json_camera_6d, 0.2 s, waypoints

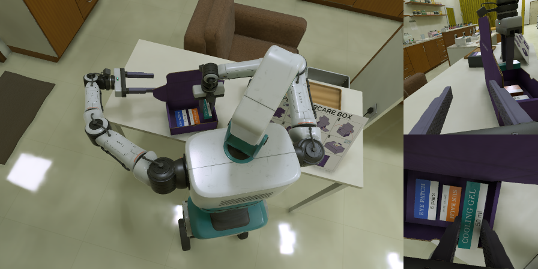R 22 -120 1243, -5 44 90, 98 -15 13, 35. L -229 -238 1224, 95 -5 32, 19 88 -43, 70. Base. Camera 1165, 5 -44 -90
{"right": {"position": [0.022, -0.120, 1.243], "rotation": [-0.190, -0.884, 0.427, 0.981, -0.150, 0.127], "gripper": 0.035}, "left": {"position": [-0.229, -0.238, 1.224], "rotation": [0.258, -0.463, -0.848, 0.190, 0.885, -0.425], "gripper": 0.070}, "base": [0.000, 0.000, 0.000]}

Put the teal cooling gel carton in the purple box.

{"right": {"position": [0.022, -0.120, 1.243], "rotation": [-0.191, -0.884, 0.428, 0.980, -0.150, 0.127], "gripper": 0.033}, "left": {"position": [-0.229, -0.238, 1.224], "rotation": [0.257, -0.463, -0.848, 0.190, 0.885, -0.426], "gripper": 0.070}, "base": [0.000, 0.000, 0.000]}
